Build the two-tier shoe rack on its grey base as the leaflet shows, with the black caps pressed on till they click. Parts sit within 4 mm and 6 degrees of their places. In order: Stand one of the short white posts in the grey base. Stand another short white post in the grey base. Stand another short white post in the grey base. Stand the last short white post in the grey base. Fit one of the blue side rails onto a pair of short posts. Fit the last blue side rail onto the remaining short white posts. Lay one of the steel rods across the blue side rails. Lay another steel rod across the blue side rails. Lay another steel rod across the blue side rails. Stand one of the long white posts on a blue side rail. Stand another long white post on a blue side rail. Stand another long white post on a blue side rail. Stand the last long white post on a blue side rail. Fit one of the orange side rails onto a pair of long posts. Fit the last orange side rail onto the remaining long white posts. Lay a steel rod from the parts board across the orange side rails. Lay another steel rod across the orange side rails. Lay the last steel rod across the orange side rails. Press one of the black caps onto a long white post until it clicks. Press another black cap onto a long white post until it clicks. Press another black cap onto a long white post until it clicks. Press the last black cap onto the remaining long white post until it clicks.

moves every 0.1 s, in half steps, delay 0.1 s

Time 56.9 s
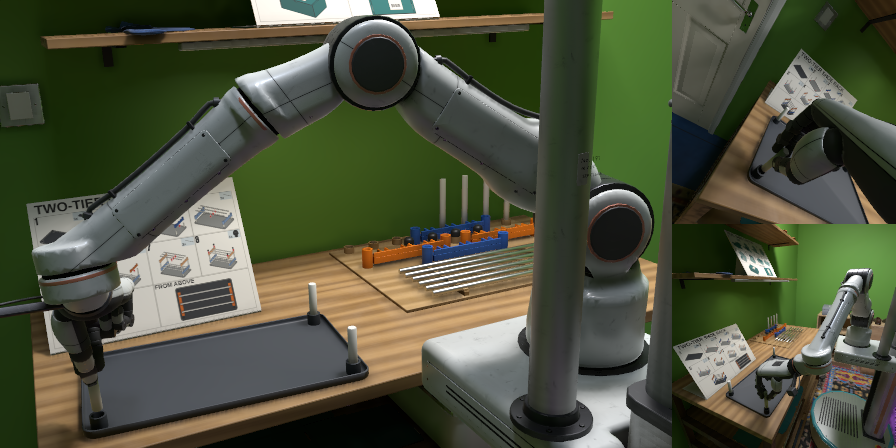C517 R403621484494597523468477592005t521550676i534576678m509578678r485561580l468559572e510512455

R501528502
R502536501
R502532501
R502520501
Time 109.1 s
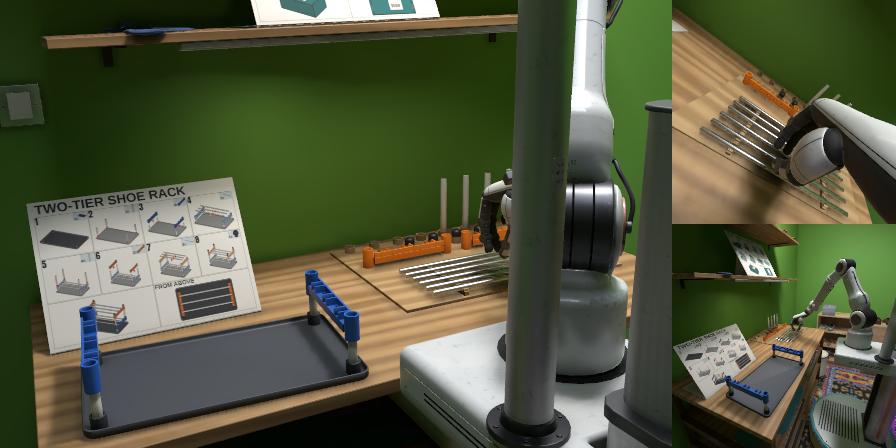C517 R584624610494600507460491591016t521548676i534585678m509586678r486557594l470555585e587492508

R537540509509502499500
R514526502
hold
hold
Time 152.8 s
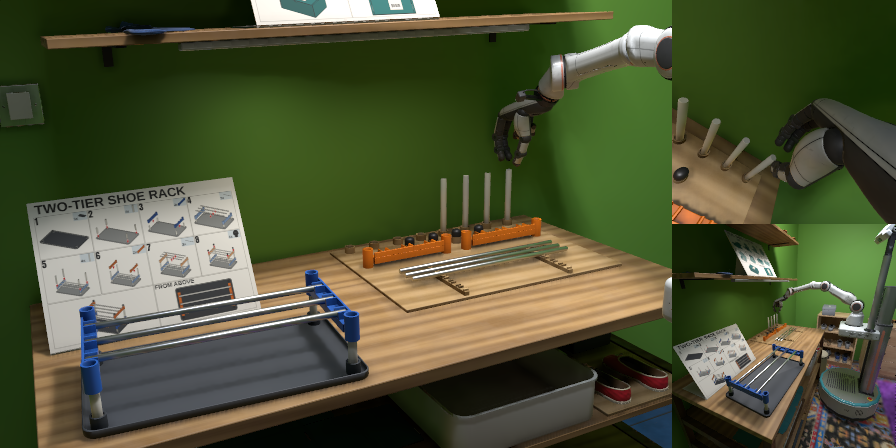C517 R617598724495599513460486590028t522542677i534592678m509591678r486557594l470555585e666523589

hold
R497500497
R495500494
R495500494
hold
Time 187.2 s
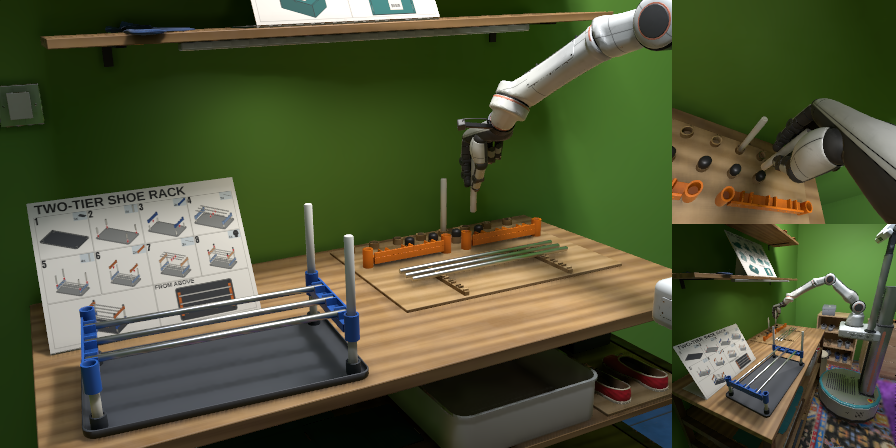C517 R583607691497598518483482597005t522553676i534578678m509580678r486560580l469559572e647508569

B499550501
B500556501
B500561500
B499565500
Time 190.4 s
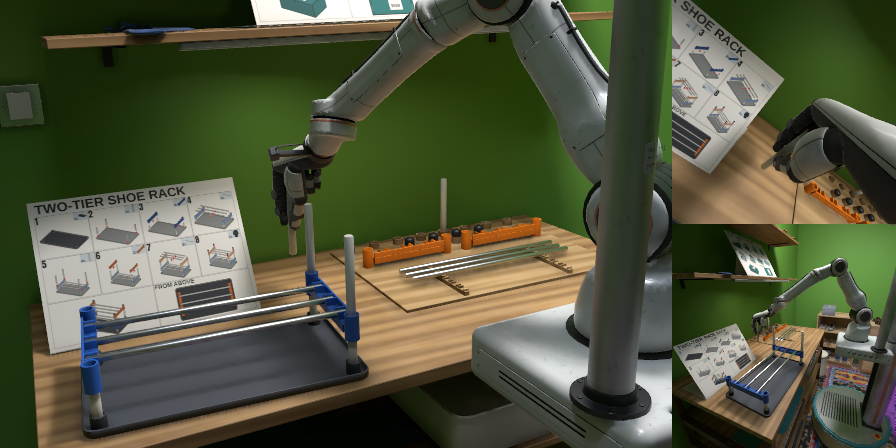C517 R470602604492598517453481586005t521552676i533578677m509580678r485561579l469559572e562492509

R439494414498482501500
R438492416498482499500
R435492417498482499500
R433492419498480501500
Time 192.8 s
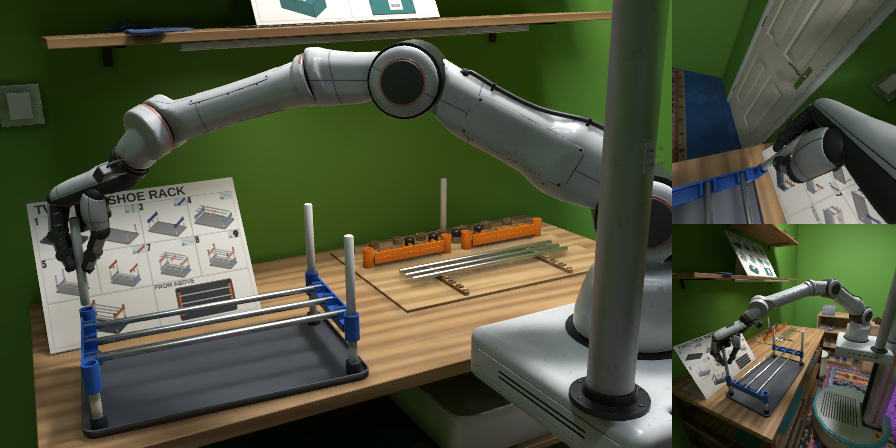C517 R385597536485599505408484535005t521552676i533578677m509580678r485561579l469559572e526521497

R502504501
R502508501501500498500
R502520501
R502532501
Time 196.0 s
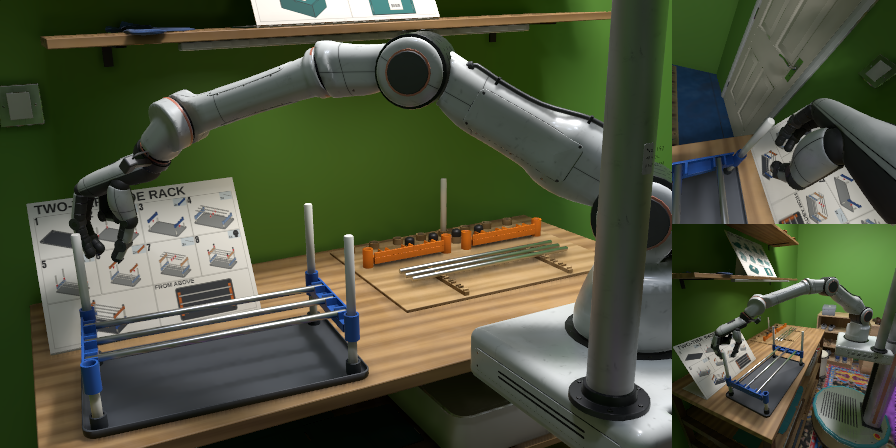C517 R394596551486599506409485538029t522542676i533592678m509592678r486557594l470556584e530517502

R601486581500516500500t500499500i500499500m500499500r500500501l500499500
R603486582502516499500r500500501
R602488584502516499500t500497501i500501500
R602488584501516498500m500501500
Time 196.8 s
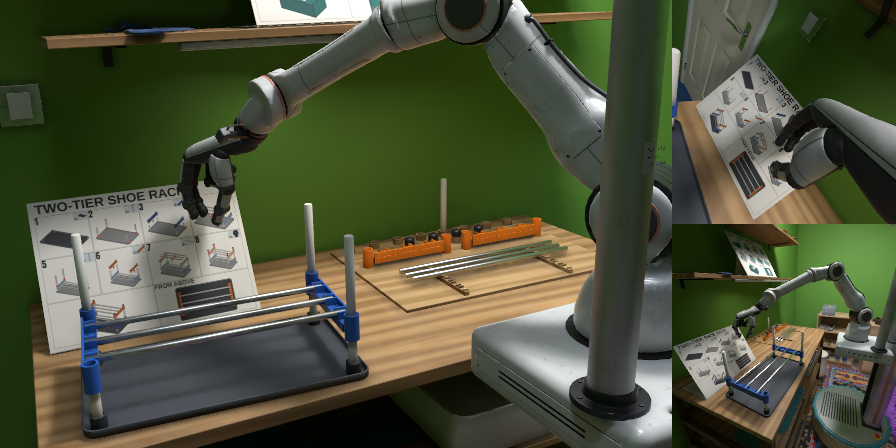C517 R435591587486599510421483558029t521541677i533592678m509592678r486557594l469555584e553498508

R601490586501516498500
R602492584501516498500
R604494584501518498500
R602494584501518498500
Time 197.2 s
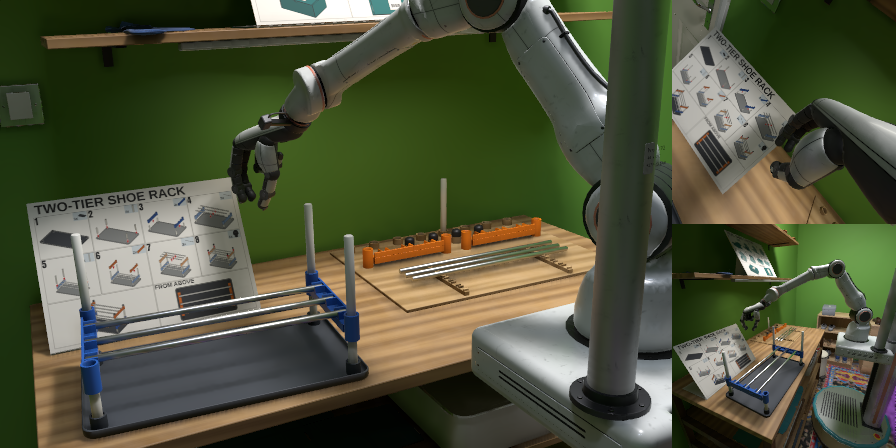C517 R454589603487599511427483567029t521541677i533592678m509592678r486557594l469555584e562494512

R602494584502516499500
R602496584502516499500
R604498584502518499500
R602498584500518500500
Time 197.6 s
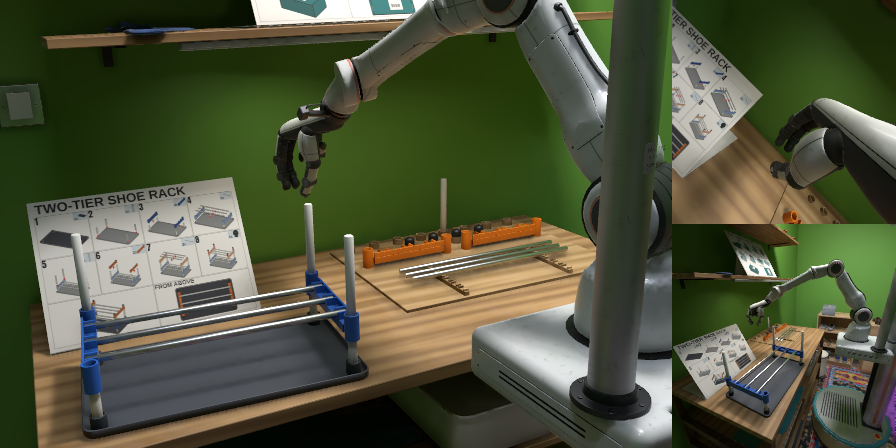C517 R478587625489598514437483576029t521541677i533592678m509592678r486557594l469555584e568494517

R602500584500516500500
R602500584502516499500
R604502584502518499500
R602504584502518499500
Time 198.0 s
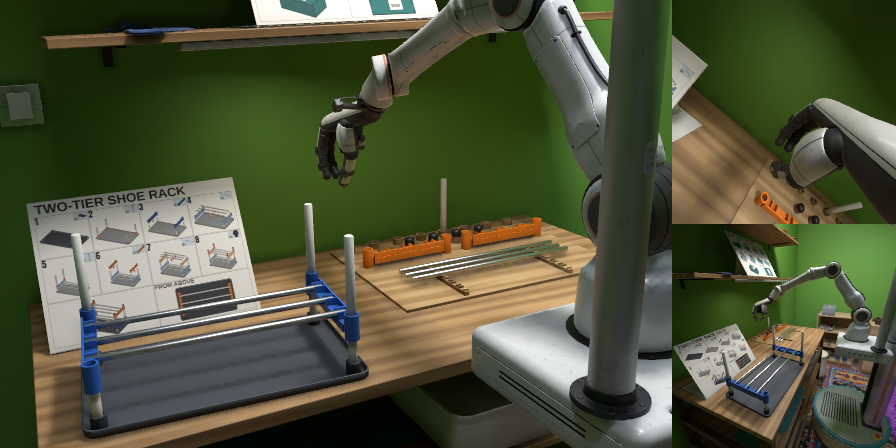C517 R497587641490599514446483583029t521541677i533592678m509592678r486557594l469555584e574496523

R602506584502516499500
R602508584502516499500
R600510583502518501500
R600510583504518499500
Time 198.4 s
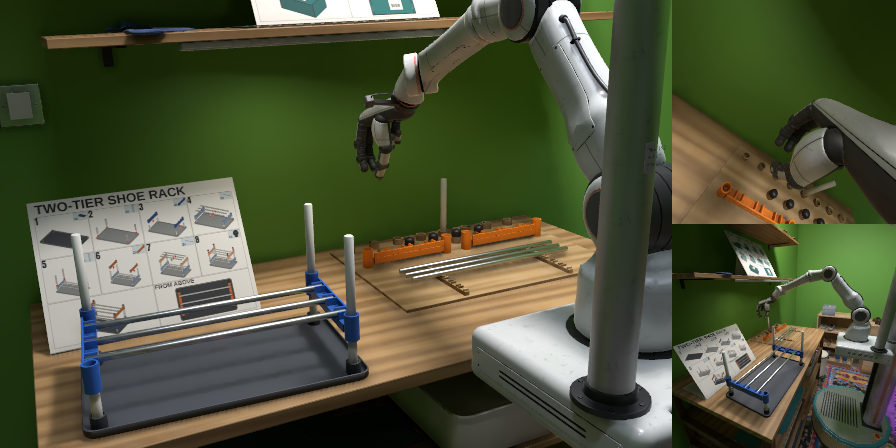C517 R519588660493598516457483589029t521541677i533592678m509592678r486557594l469555584e579501532

R602510584504518499500
R600510583504518499500
R598512582502516501500
R598510582502516501500
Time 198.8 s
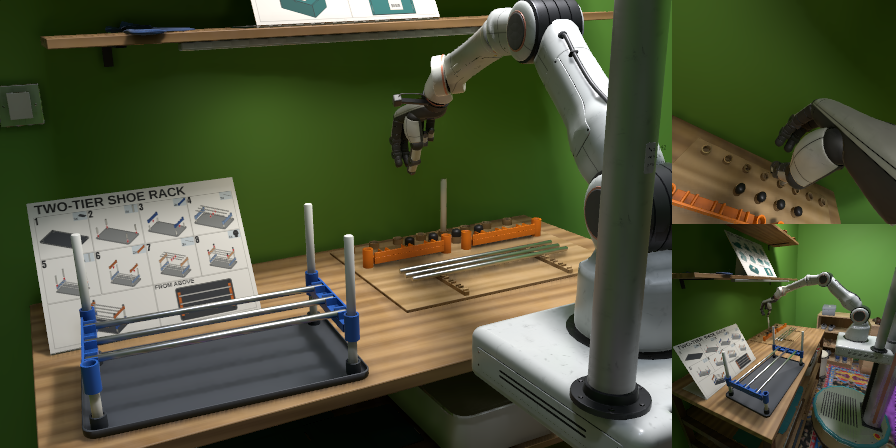C517 R544590681495598517471482594029t521541677i533592678m509592678r486557594l469555584e584510542

R598512582504516499500
R588516573504516499500
R560528550504512499500
R533534529
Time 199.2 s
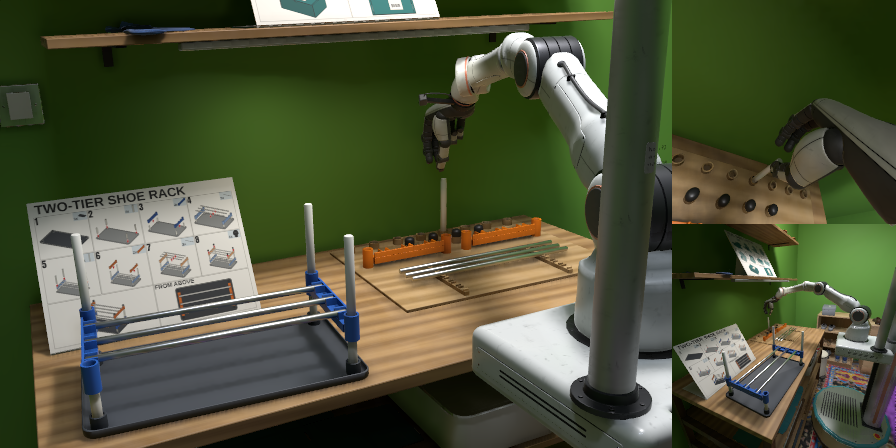C517 R562593697496598518480482596029t521541677i533592678m509592678r486557594l469555584e590527554

R509524511502502499500
hold
hold
hold
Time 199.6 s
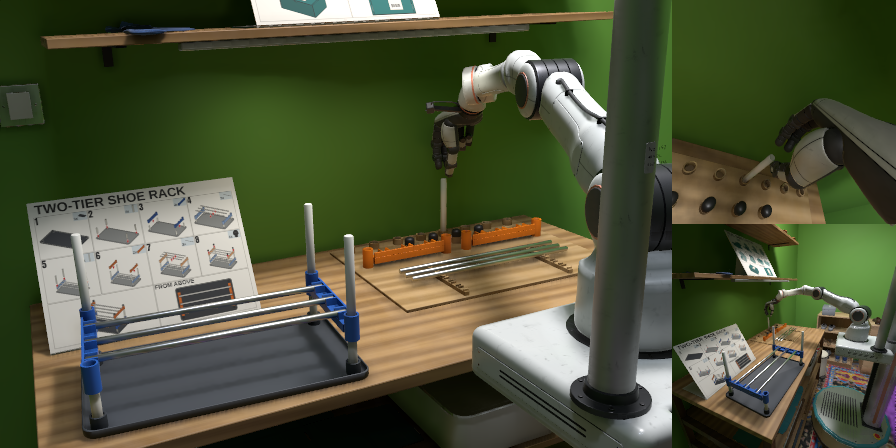C517 R569598703497598518484481597029t521541677i533592678m509592678r486557594l469555584e592534557

R496524501
R492548506
R493570504
R498576499
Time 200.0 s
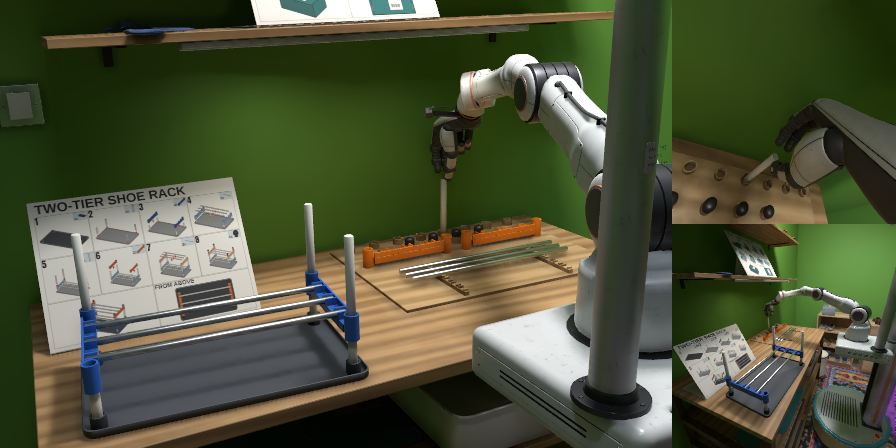C517 R568603704497598519484481597029t521541677i533592678m509592678r486557594l469555584e591537558

R501578498
R501576498t500503500i500498500m500498500
R499566498t500505500i500496500m500495500
R499550498t500505500
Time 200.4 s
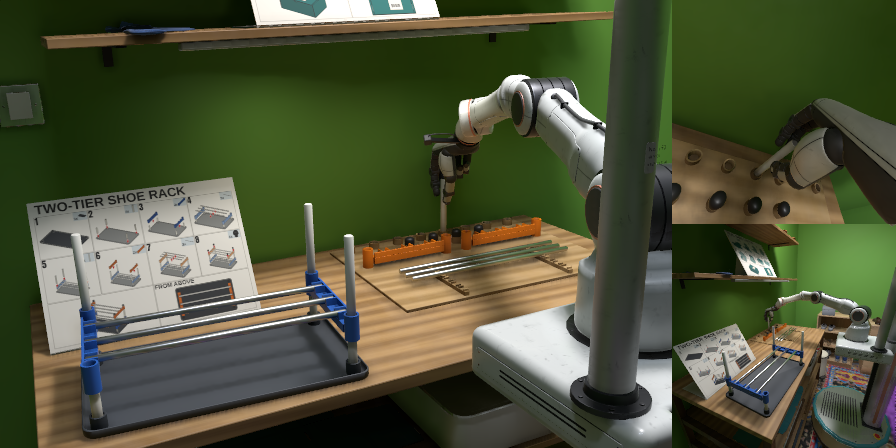C517 R567617705497598519484481597029t521542677i533592678m509592678r486557594l469555584e591543560

R499528498t500504500i500496500m500495500
Rt500504500i500496500m500495500
Rt500504500i500496500m500495500
R501500496t500504500i500496500m500495500
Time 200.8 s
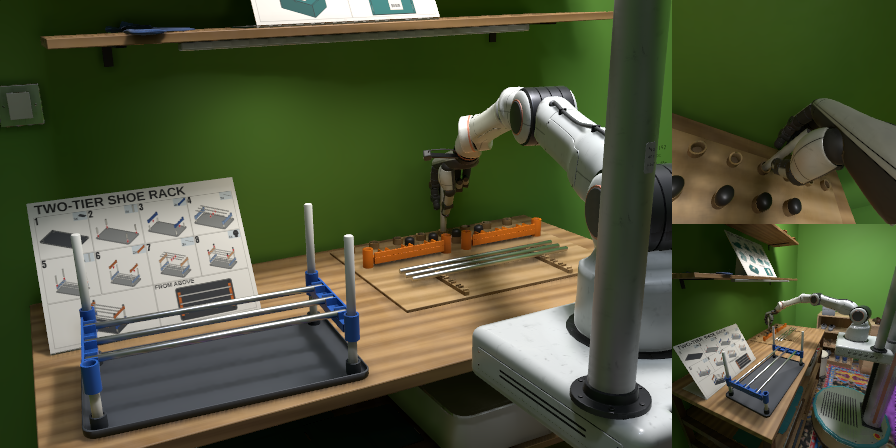C517 R567626705497598519484481597016t522548677i533586678m509585678r486557594l469555584e591546561

Rt500504500i500496500m500495500
Rt499504500i500496500m500495500
Rt499500500i500495500m501500500
R501498498t500503499i500499500m500499499
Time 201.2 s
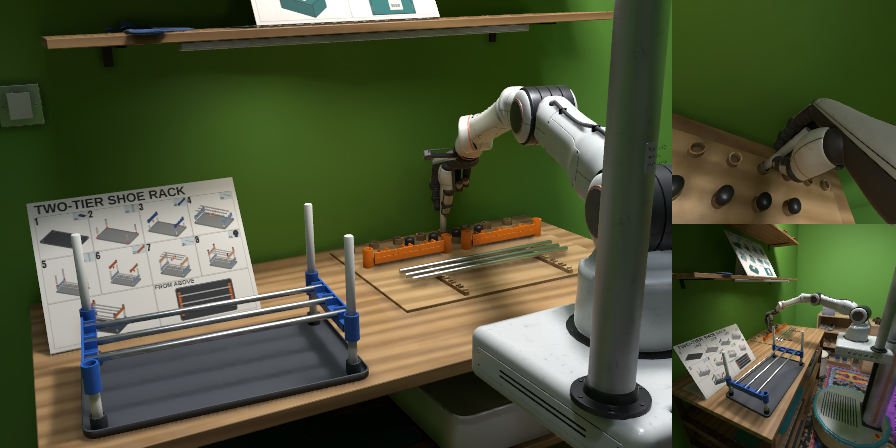C517 R567626704497598519484481597009t522551677i534582678m509580678r486557594l469555584e591546561

R501484498t500507498i499499499m500497498r500500498l501501499
R501468498t501511497i499498499m499495498r500500496l501501496
R501458496t501508498r500500496
R499466496r500500496l501501496
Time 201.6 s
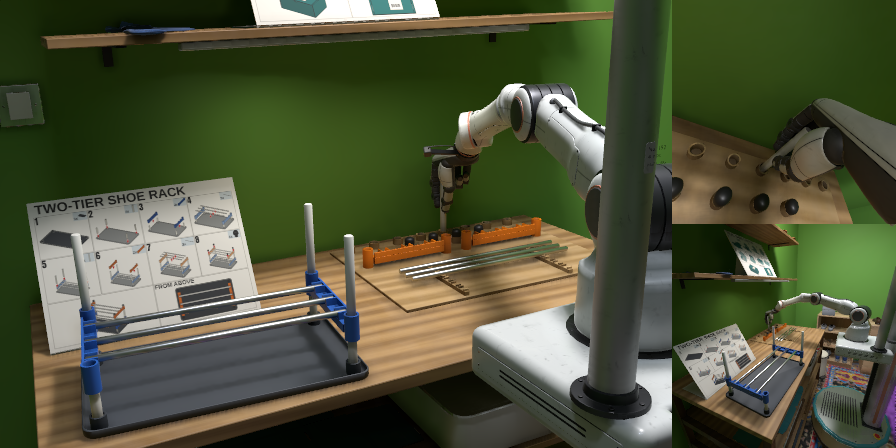C517 R567624705497598519484481597007t522552677i533581678m509580678r486557593l470555584e591544560

R499482496m500497499r500500496l501501496
Rr500501496
Rr500501496l500501497
Rr500501496l500501497
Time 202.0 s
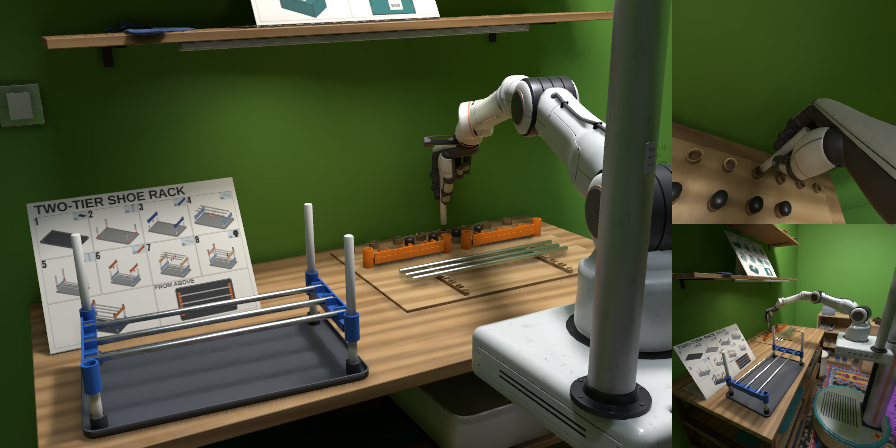C517 R567618704497598519484481597006t522553677i534581678m508579678r486557587l470557578e591542560

hold
Rr500501496l500501497
R501500498
R502500499
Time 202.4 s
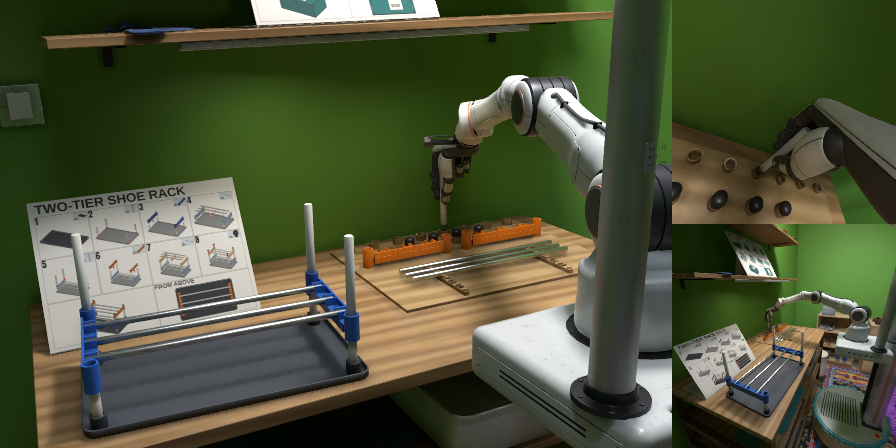C517 R567618704497598519484481597006t522553677i534581678m509579678r486558582l470558574e591542560

Rr499502498l500501499
hold
hold
R493472489
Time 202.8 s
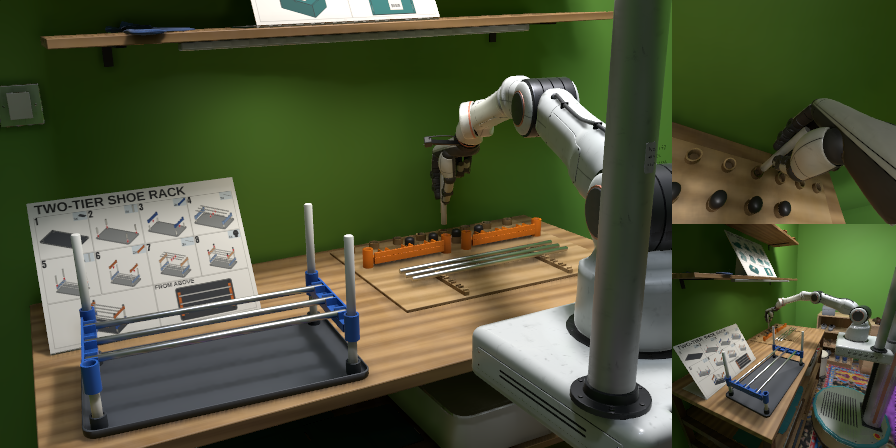C517 R568618705497598519484481597006t522553677i534581678m509579678r486560580l469560572e591542560

R483444480500498500500
R459438456500494500500t501507498i499496498r500501499
R438460431500490500500t501508497
R425472418500486500500
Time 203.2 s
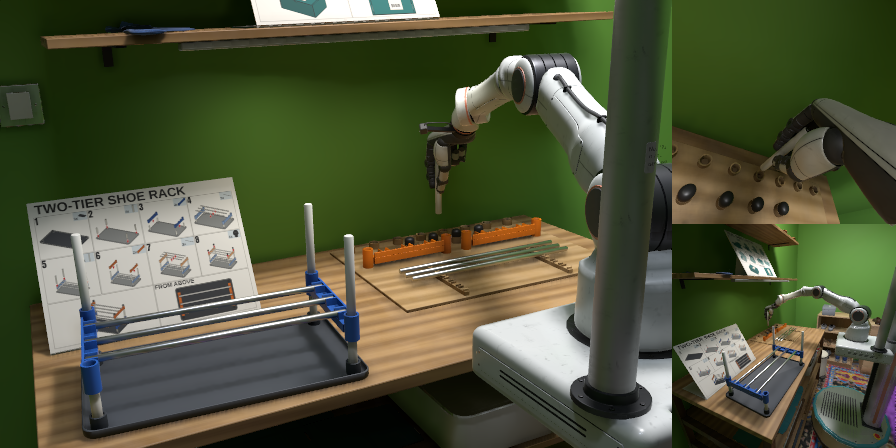C517 R562608698496598519481481596006t522553677i533581678m508578678r486561579l469560572e590532556

R423476418498486499500t501509497i499495498m500497498
R423482418496486499500
R421482417498486501500
R423482418498486501500
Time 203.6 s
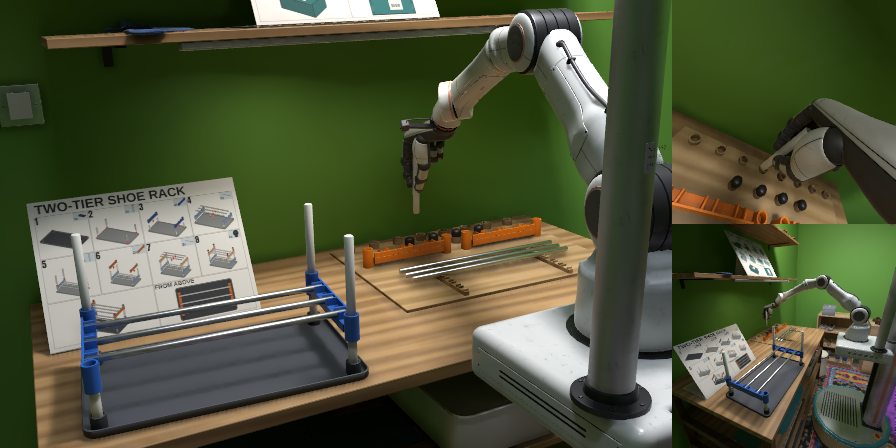C517 R545603681495598519472480594005t522553676i533581677m509578677r486561579l469560572e585513545

R425482416498486501500
R425484416498486501500
R423484416496486501500
R425484416496486501500
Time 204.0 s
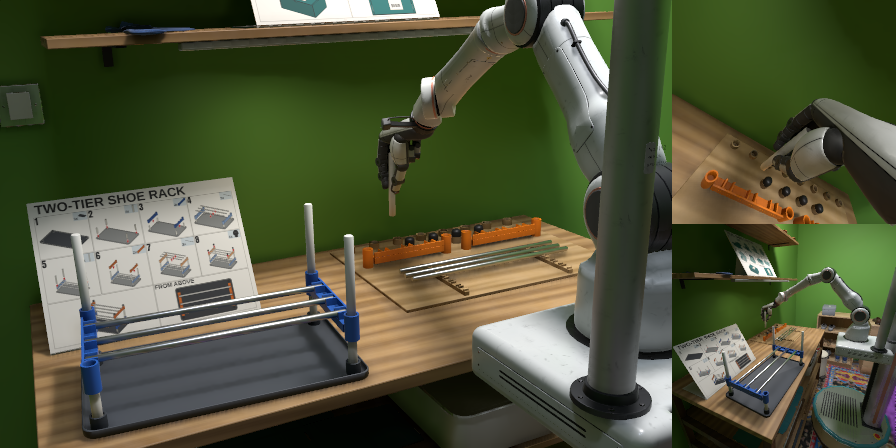C517 R531599665493598519464480591005t522553676i533581677m509578677r486561579l469560572e581502534

R425484416498486501500
R426486414498486499500
R426486414498486499500
R428486415498486501500
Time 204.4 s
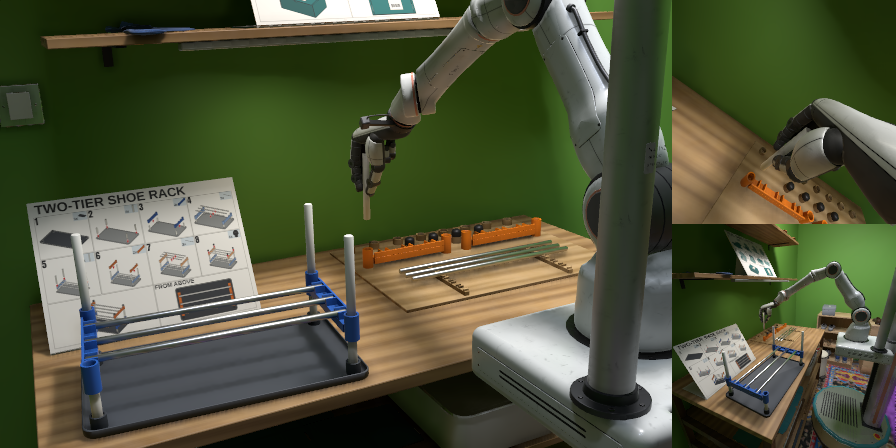C517 R512595644491598518454480587005t522553676i533581677m509578677r486561579l469560572e578494523

R428488415498486501500
R426488413498486501500
R429488411498488501500
R429488411498488501500
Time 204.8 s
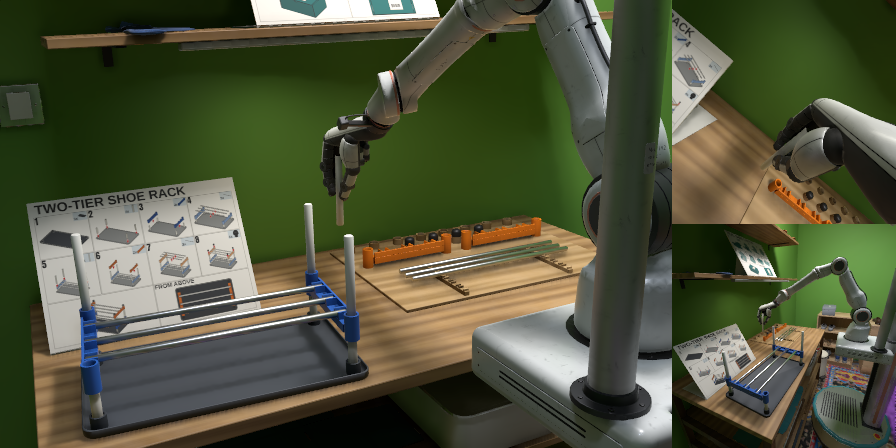C517 R497592625489598516446480582005t522553676i533581677m509578677r486561579l469560572e576489514

R431490412498486499500
R431492412498486499500
R431492410498488501500
R431494410498488501500
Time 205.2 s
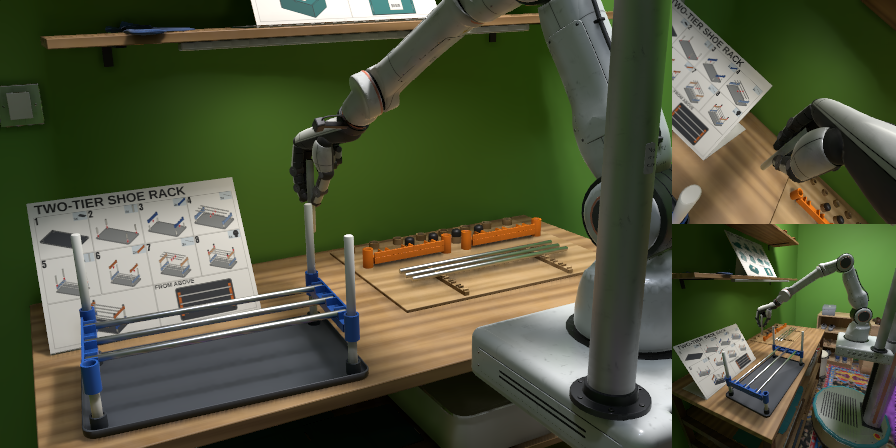C517 R482590606487598515438481576005t522553676i533581677m509578677r486561579l469560572e574486506

R432494408499486502500
R432494408499486502500
R433496404498488499500t500507498i499496499m500498500
R435498405498488499500t500508498i499495499
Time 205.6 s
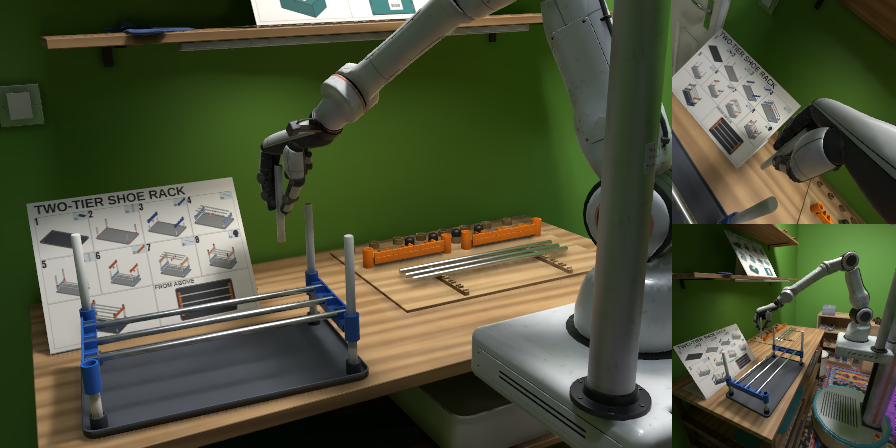C517 R469588589486598514432480571005t522553676i533581677m509578677r486561579l469560572e573484499

R437500405499488502500
R438500403499488502500
R440502404499488502500t501509497m500497498
R442504403498488501500
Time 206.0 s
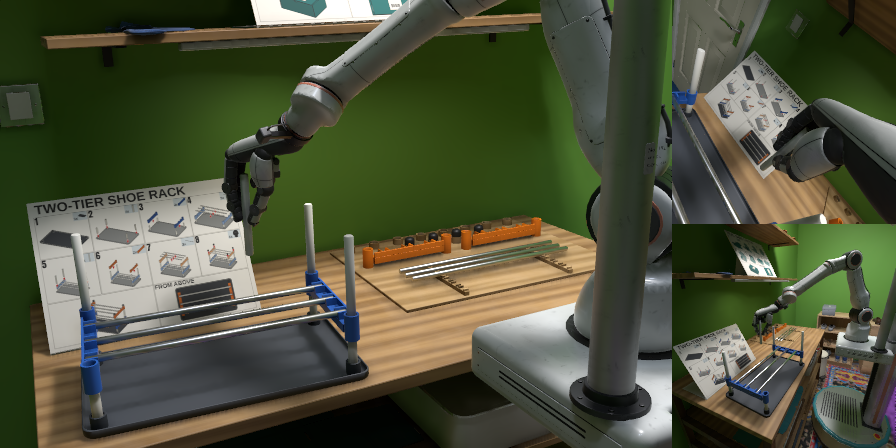C517 R453588566485598512425480564006t522553676i534581678m509579678r486561579l469560572e570484494

R443506401498486501500
R443506401499486502500
R444506403499488502500
R444506403499488502500
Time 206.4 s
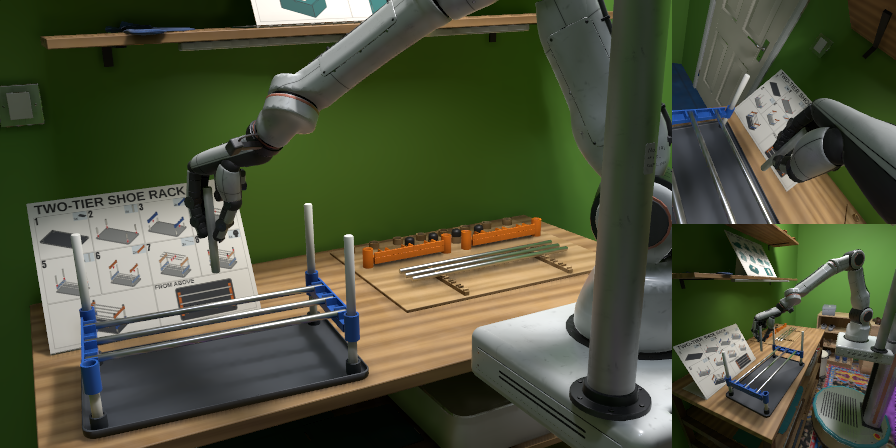C517 R442588547484598511420481557005t522553676i534581678m509579677r486561579l469560572e566484489

R444506403499488502500
R446506402498488501500
R445506401498488501500
R445506401499488502500
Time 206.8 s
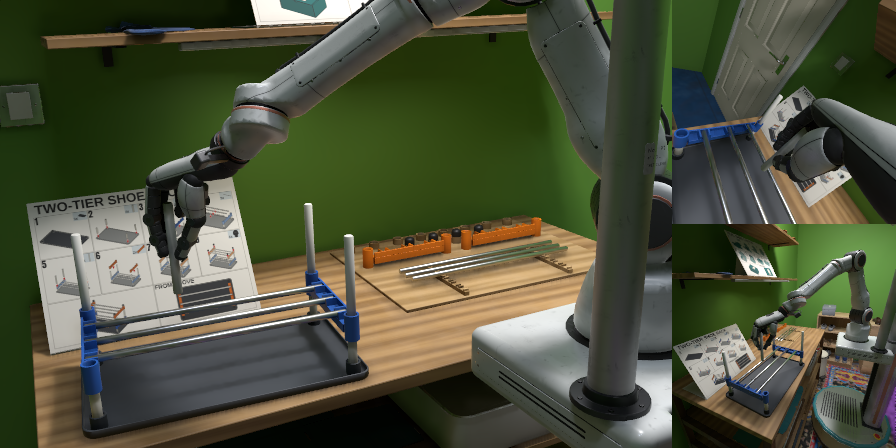C517 R429589526483598509416480550005t522553676i534581678m509579677r486561579l469560572e561486485

R444506403499488502500
R444504403499488502500
R444506403498488501500
R446508404498488501500
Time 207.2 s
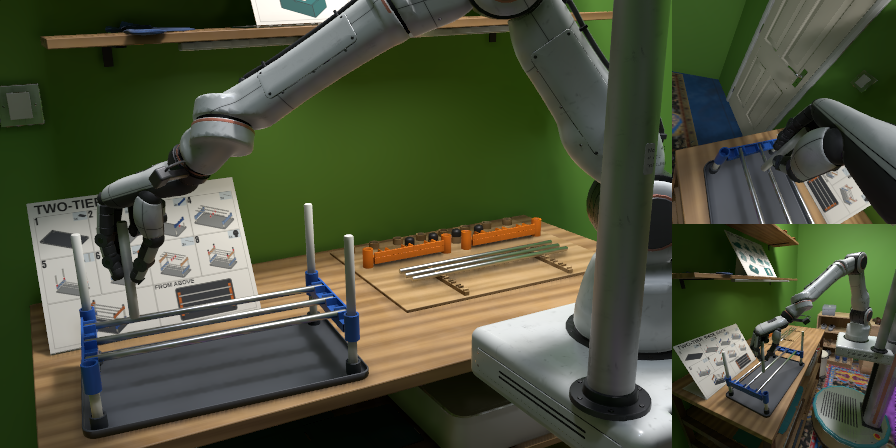C517 R415591502482598507411480542005t522553676i534581678m509579677r486561579l469560572e553490480

R448512411499488502500
R464524434499490502500
R480536463
R492526485
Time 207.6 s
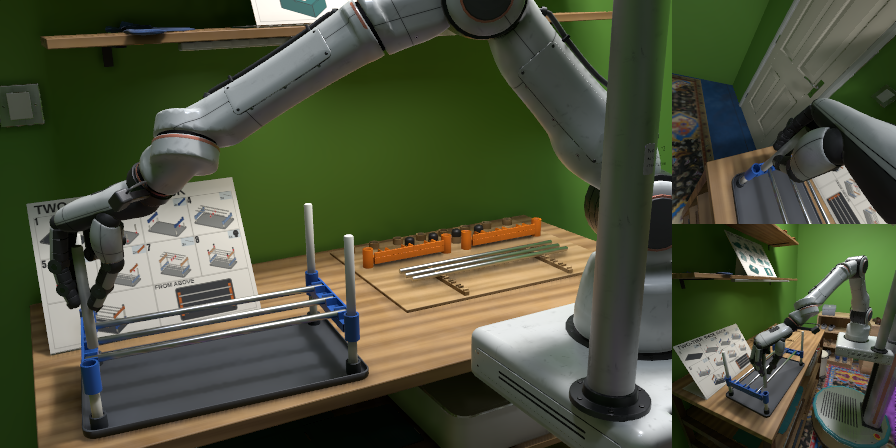C517 R406594486482598506409481536005t522553676i534581678m509579677r486561579l469560572e545495475

R499508498
hold
R504502501499498502500t501505499m500499500
Ri499496498
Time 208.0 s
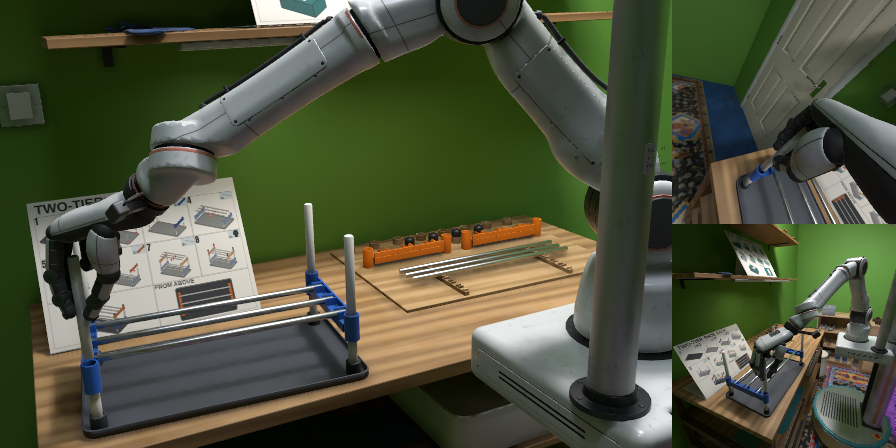C517 R405597484481598505408480535005t522553676i534581678m509579677r486561579l469560572e543497475

Rr500500501
R504500501t501506498
hold
R504500501
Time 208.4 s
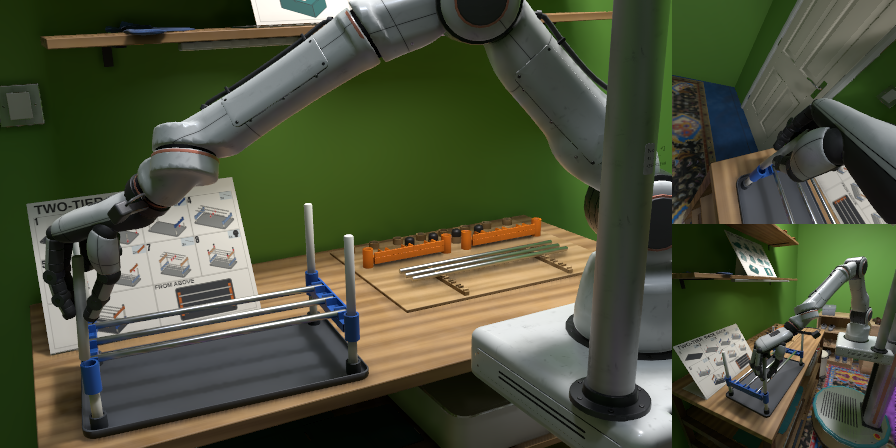C517 R405597484480598505408480534006t522553676i533581677m509579678r486561580l469560572e543497475

R505502504
hold
hold
hold
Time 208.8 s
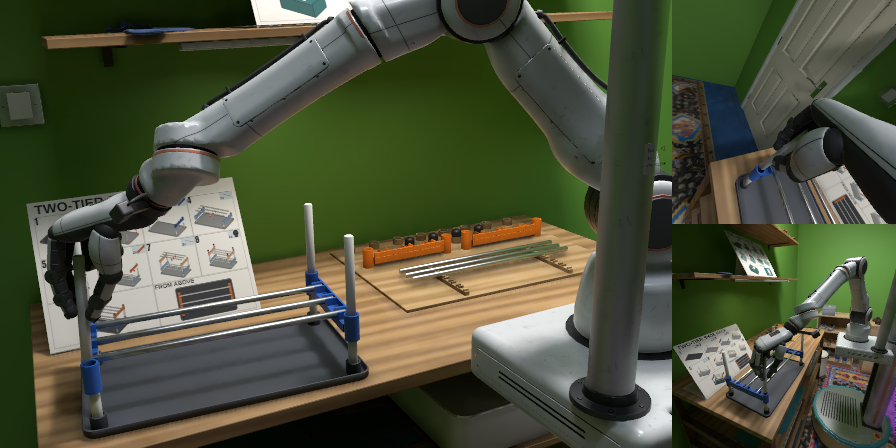C517 R405597484480598505408480534006t522553676i533581677m509579678r486561580l469560572e543496475

R501504498506500495500
R499510498509500490500
R499522496
R501534498502500499500
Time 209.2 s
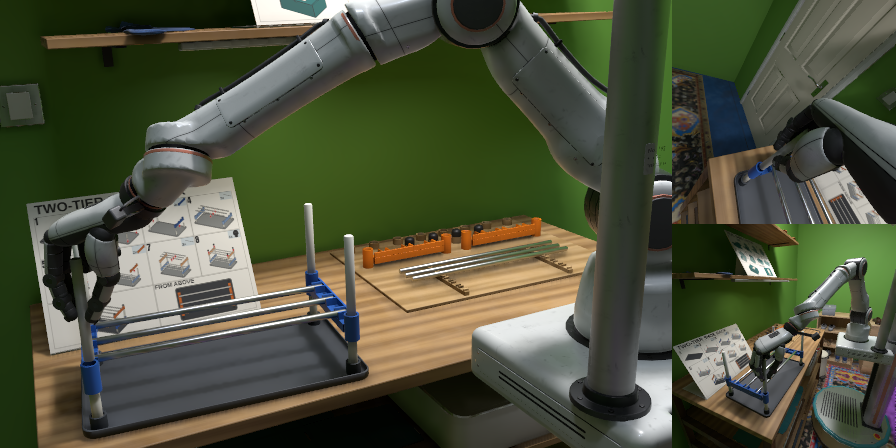C517 R405598484485598508407483534006t522553676i533581677m509579678r486561580l469560572e542498474

R502532501
R502526499
R502514499
hold
